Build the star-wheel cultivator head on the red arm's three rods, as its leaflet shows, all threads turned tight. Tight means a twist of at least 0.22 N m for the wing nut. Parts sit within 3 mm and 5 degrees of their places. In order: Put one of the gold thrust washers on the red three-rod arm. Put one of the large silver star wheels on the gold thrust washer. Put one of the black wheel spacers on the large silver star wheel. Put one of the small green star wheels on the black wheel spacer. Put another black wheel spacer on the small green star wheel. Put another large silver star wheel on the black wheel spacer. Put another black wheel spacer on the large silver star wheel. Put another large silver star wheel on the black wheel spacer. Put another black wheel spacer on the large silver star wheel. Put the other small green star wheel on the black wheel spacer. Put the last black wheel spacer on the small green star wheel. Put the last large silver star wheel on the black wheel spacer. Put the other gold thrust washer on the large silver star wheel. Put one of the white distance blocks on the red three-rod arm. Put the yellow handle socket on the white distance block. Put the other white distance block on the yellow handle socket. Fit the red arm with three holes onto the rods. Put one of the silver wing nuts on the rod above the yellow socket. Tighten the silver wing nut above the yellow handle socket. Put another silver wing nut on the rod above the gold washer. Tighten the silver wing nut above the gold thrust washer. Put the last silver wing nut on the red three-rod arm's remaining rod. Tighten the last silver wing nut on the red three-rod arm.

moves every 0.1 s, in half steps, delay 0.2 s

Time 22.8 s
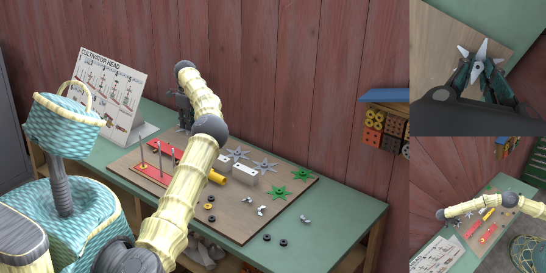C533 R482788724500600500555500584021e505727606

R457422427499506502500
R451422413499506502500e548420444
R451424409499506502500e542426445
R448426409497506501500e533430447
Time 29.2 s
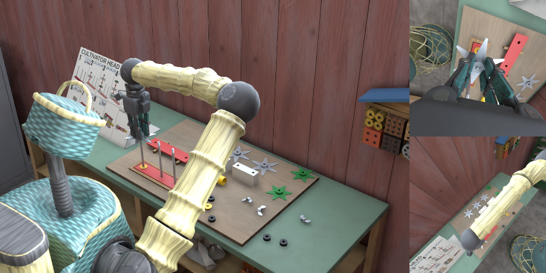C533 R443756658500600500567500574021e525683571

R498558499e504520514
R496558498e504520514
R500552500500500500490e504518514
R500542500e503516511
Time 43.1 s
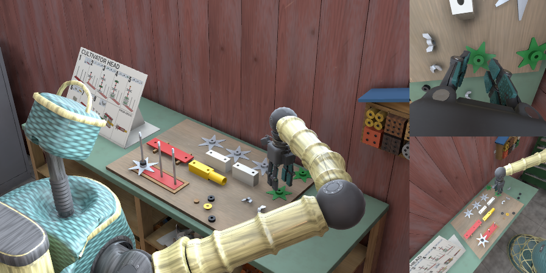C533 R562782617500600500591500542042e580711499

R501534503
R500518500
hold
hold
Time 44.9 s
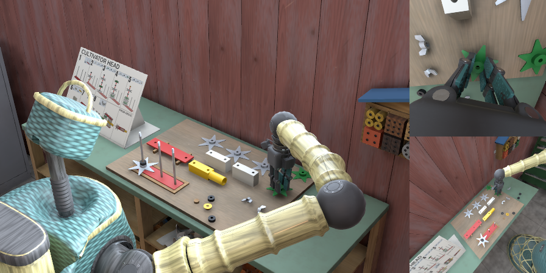C533 R562781618500600500591500543021e579709500

R404442533498490499500e475458548
R390460537500488500500e473462556
R389464539500490500500e471464559
R387466538500490500500e466464564
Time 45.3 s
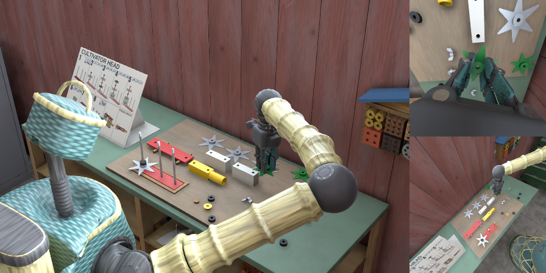C533 R544766623500600500588500548021e573700509

R386466539502488501500e464466564
R386466539501488503500e461466565
R389466539499490502500e456466567
R389466539500490500500e453468568
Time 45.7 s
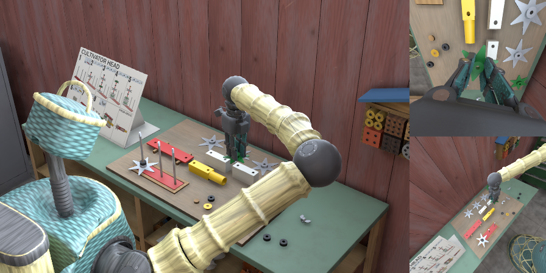C533 R520758632501600500583499555021e565692523

R389466539502490501500e449470566
R388466536502488501500e447470567
R387470538500488500500e443474569
R386476539500490500500e438476571
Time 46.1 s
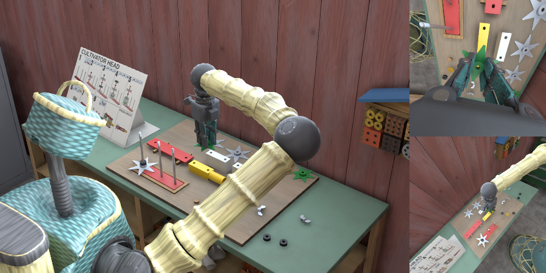C533 R495751640500600500579500561021e554685538

R386484539499490502500e436482570
R386490539501490503500e434486569
R386498539502488501500e433490571
R387500538502488501500e432494568
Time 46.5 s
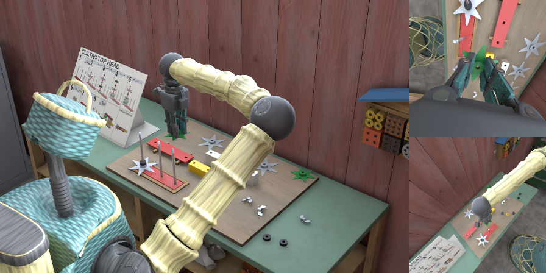C533 R470746649500600499573500568021e539680554

R398504534502490501500e433498562
R423514525502494501500e451504546
R453522516502496501500e472508532
R480516508
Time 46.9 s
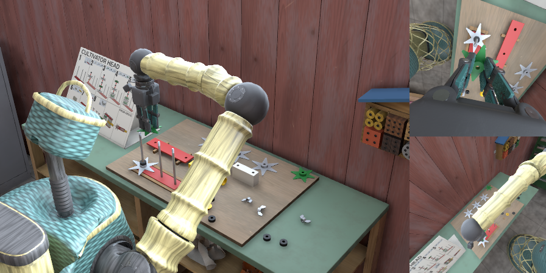C533 R447747657500600500568500573021e525679567

hold
hold
R500500500
hold
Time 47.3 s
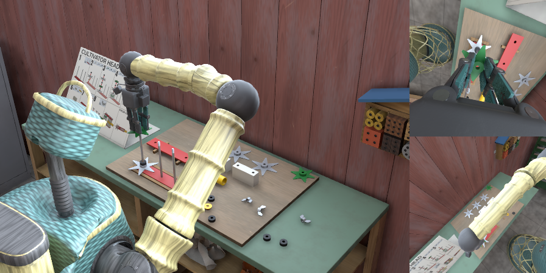C533 R443749658500600500567500574021e524680569

hold
R500500500
hold
hold
hold
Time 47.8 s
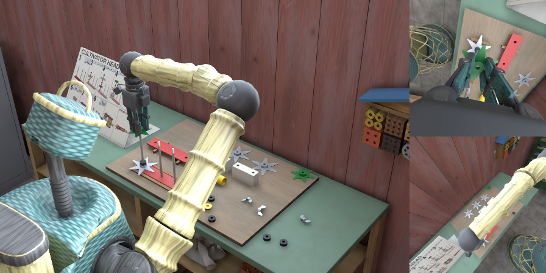C533 R443750658500600500567500574021e524680569

R498502499
R498506499
R500510500
R500510500
R500510500
R500510500
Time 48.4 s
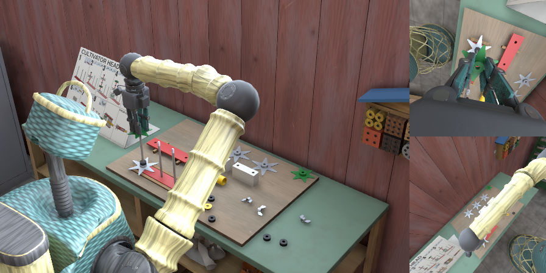C533 R443751658500600500567500574021e524681570

R500510500
R500510500
R500510500
R500510500
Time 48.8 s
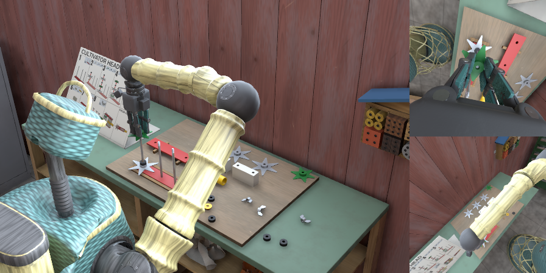C533 R443754658500600500567500574021e524681570

R500508500
hold
hold
hold
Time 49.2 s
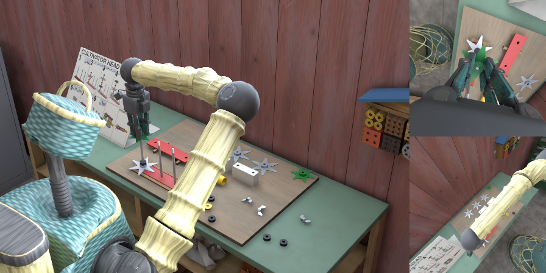C533 R443755658500600500567500574021e524681570

R499502502
hold
R497502501
hold
R498502499
R501502498
hold
R503502499
R502500501
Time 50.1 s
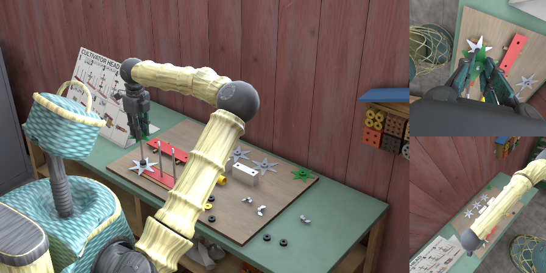C533 R443755658500600500567500574021e524681570

hold
R501500503
hold
R498500499
R498500499
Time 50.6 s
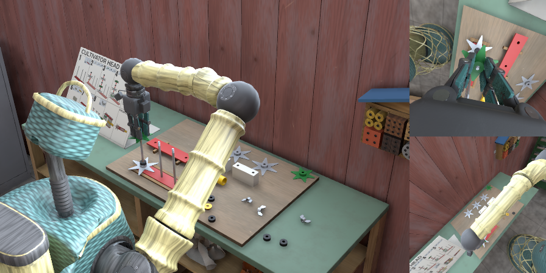C533 R443755658500600500567500574021e524682571

hold
hold
R500522500500500500510e507514508
R500544500
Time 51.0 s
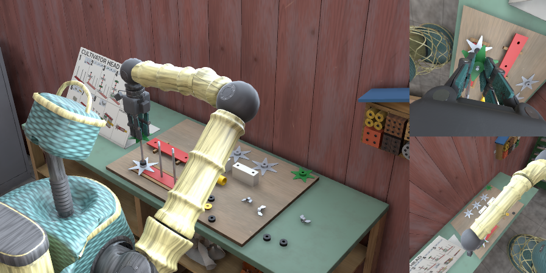C533 R443756658500600500567500574021e524681571

R500556500
R498556499
R498556499e507524517
R500554500500500500490
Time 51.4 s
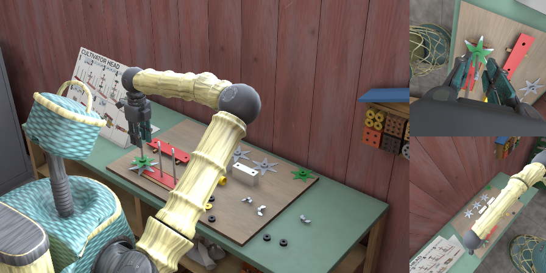C533 R443767658500600500567500574031e525685573

R501542498
R499526497500500500507
R500512500
hold
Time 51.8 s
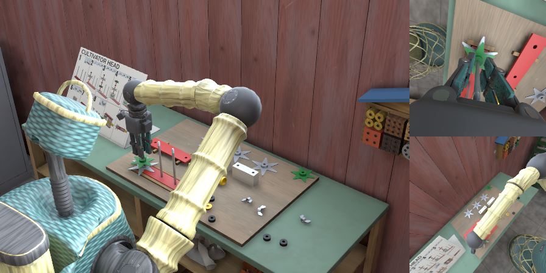C533 R443776658500600500567500574022e526689576

hold
hold
hold
hold
hold
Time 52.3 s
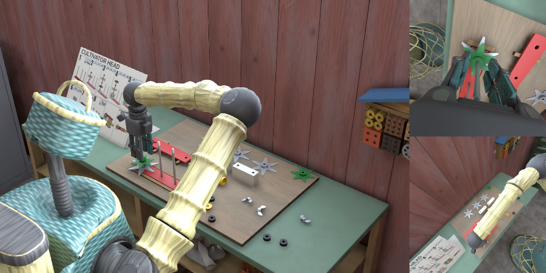C533 R443776658500600500567500574038e526689576

hold
hold
R498498499
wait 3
R500472500e502494492
R501438498e499482484
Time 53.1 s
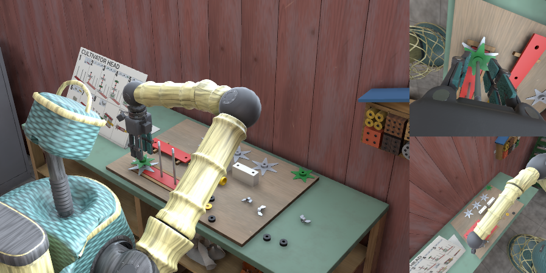C533 R443776658500600500567500574038e525689576

R505406496e498466474
R512392490500504500500e501460464
R541408470500514500500e522460441
R571436443500522500500e547466419
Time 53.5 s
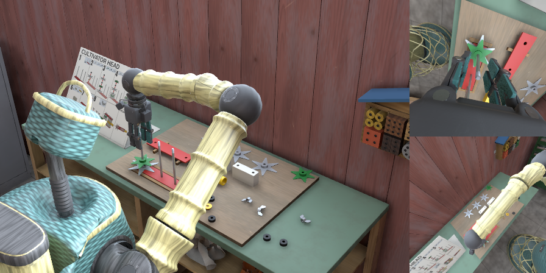C533 R444758657500600500568500573038e526683570

R590454428500528500500e561472406
R594462425498530499500e561476401
R593468427498530499500e558482399
R593470427498530499500e556486398
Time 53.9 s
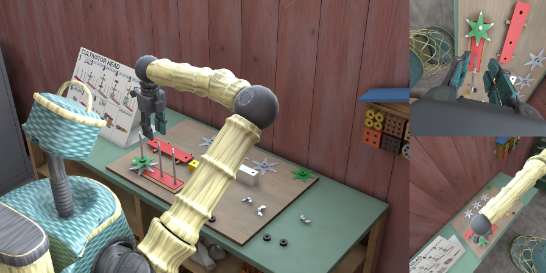C533 R462746643500600501581500559038e538676550

R597480424498532499500e552494397
R593496427498534499500e551500400
R582536435498534499500e547512416
R569572446498534499500e543520437
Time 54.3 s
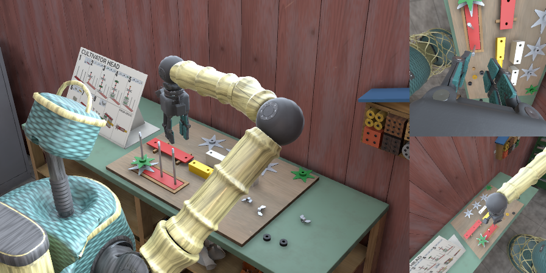C533 R482742627500600501593500538038e550675528

R557598456497532501500e539528455
R550604461498530499500e536530467
R546606461498530499500e532532474
R542600463500528500500e528530476
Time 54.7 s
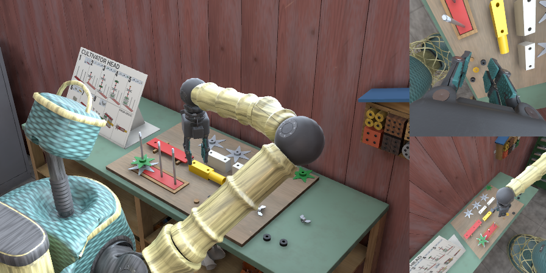C533 R496761617500600500599500514038e559680517

R535584473500522500500e524526485
R524566481500514500500e516522495
R510536489e505510498
R502510496501502498500e500502500
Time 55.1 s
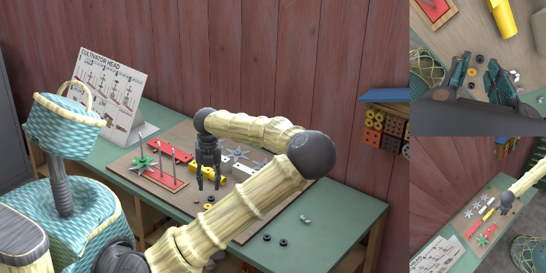C533 R504780610499600500600501497038e564686513

hold
hold
hold
R500518504
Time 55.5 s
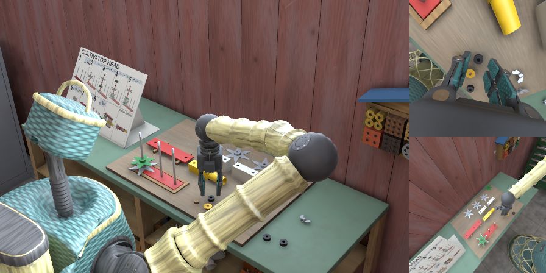C533 R504782610500600500600500496038e564687513

R499536506
R500542504
R500534500e506516514
R500518500500500500500
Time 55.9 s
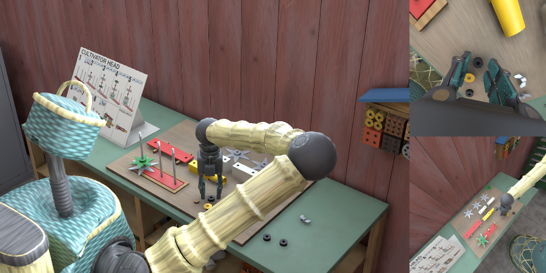C533 R504788611500600500600500497038e565688516

hold
hold
R498500499500500500475
hold
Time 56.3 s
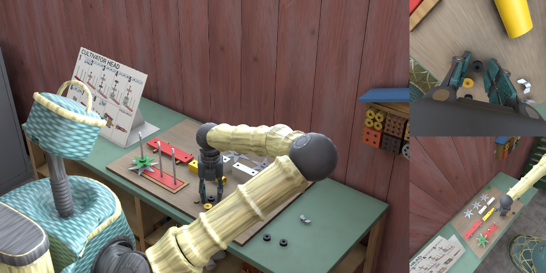C533 R504790611500600500600500497038e565689517

hold
hold
hold
R500500500500500500492
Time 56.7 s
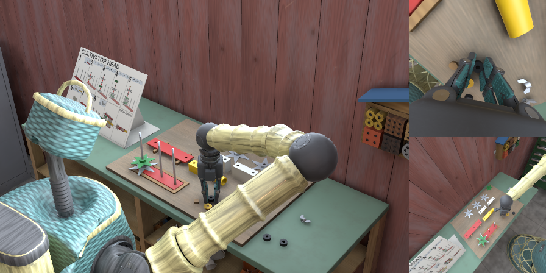C533 R504790611500600500600500497019e565690517

hold
hold
R497470501
R495438504500498500500e491480484
R485410512500492500500e484472487
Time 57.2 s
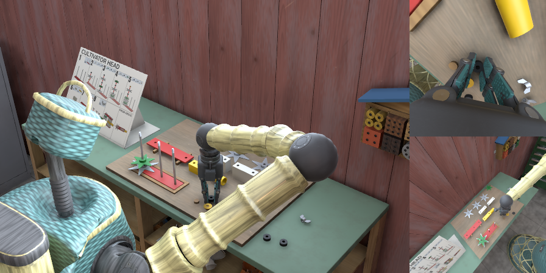C533 R504790611500600500600500497019e565689516

R473396522500484500500e476468499
R458392532498476499500e468464517
R446398542498472499500e465468536
R438406549500468500500e461470547
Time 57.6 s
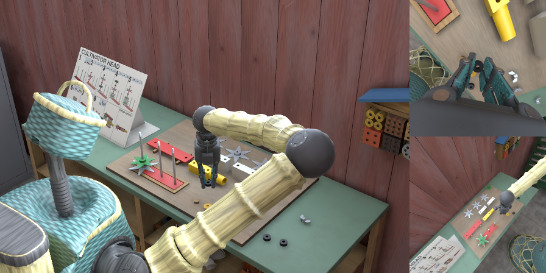C533 R500770614500600500600500505019e560682515

R433416553500466500500e459474555
R424434559500464500500e455480571
R412458569500464500500e450486587
R403482576500464500500e446494598
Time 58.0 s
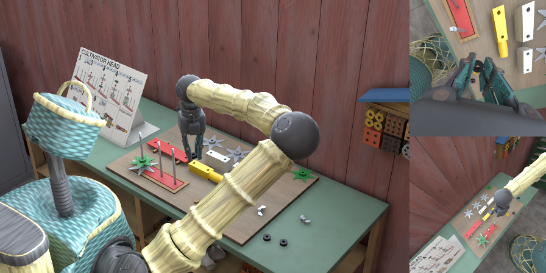C533 R487750624500600500596500529019e551676528

R401498576501464503500e444502602
R402504575501466503500e440508600
R402504575502468501500e437512598
R405506572502468501500e435516592
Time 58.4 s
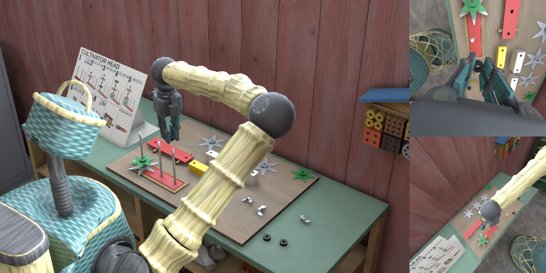C533 R466746640500600499585500553019e538676549

R413508567502470501500e438518583
R435518550502478501500e454520562
R458526532502486501500e473518542
R481520515502492501500
